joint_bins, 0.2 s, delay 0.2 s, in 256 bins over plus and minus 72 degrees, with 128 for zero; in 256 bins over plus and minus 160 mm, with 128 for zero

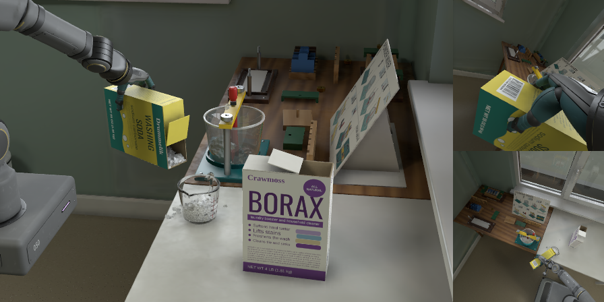R joints -77 -4 -24 129 -121 -14 133, 267 376 236, -14 31 -94, 62 77 16, 61, tips 14 -5 104, 21 73 108, 3 64 106. Torso joints 540. Base. Camera 744 -1123 821, -15 89 -42, 99 16 -1

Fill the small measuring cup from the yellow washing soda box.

136 134 120 121 135 106 124 145 128 128 128 128 128 128 128 128 128 128 128 128 128
